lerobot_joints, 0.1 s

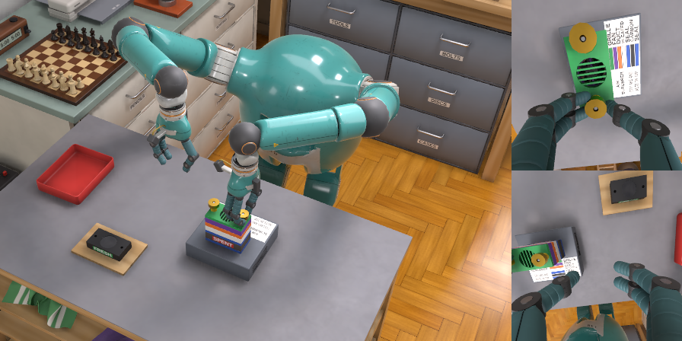R joints 154 67 -101 87 124 -97 153, 514 -183 235, 1 0 -100, -24 -97 0, 45, tips 0 -31 145, 12 30 146, -12 30 146. L joints 146 38 -99 68 123 -89 36, 557 8 164, 1 1 -100, -94 34 0, 17, tips 0 18 145, 12 -16 146, -12 -16 146. Torso joints 369. Base. Camera 1637 357 1366, -70 -21 -68, -32 95 3
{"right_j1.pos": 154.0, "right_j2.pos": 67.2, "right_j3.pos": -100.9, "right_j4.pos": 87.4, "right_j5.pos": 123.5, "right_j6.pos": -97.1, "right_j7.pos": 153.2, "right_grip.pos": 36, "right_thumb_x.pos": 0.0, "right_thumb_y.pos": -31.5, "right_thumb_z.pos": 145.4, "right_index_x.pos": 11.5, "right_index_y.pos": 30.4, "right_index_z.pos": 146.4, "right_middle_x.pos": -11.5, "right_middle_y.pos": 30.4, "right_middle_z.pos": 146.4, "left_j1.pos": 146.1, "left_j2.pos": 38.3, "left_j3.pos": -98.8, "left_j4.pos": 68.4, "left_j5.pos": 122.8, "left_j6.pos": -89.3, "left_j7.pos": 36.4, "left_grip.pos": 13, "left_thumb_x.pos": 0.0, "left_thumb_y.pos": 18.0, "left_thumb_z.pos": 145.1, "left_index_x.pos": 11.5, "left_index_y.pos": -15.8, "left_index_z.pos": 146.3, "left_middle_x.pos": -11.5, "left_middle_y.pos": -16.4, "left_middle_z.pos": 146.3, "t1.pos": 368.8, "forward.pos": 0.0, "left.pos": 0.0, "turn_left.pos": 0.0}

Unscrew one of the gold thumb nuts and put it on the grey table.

{"right_j1.pos": 153.8, "right_j2.pos": 67.2, "right_j3.pos": -100.9, "right_j4.pos": 87.5, "right_j5.pos": 123.5, "right_j6.pos": -96.9, "right_j7.pos": 153.1, "right_grip.pos": 36, "right_thumb_x.pos": 0.0, "right_thumb_y.pos": -31.8, "right_thumb_z.pos": 145.4, "right_index_x.pos": 11.5, "right_index_y.pos": 30.8, "right_index_z.pos": 146.5, "right_middle_x.pos": -11.5, "right_middle_y.pos": 30.8, "right_middle_z.pos": 146.5, "left_j1.pos": 148.3, "left_j2.pos": 37.4, "left_j3.pos": -103.4, "left_j4.pos": 67.6, "left_j5.pos": 126.6, "left_j6.pos": -87.4, "left_j7.pos": 62.1, "left_grip.pos": 2, "left_thumb_x.pos": 0.0, "left_thumb_y.pos": 2.0, "left_thumb_z.pos": 138.6, "left_index_x.pos": 11.5, "left_index_y.pos": -6.3, "left_index_z.pos": 142.8, "left_middle_x.pos": -11.5, "left_middle_y.pos": -6.1, "left_middle_z.pos": 142.3, "t1.pos": 369.6, "forward.pos": 0.0, "left.pos": 0.0, "turn_left.pos": 0.0}
